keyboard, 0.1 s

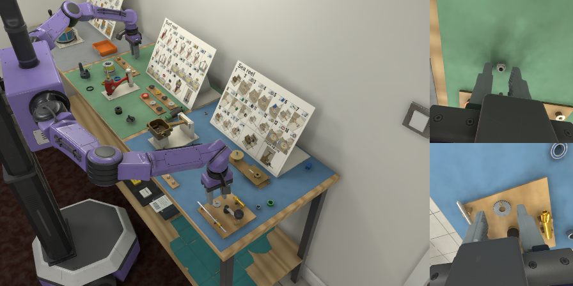R 8 998 828, -1 100 0, 88 1 48, 44. L -440 1012 1863, 0 100 0, 61 0 -79, 26. Base. Camera 1043, 0 67 74, 100 0 0

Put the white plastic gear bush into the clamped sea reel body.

R> f1 s1
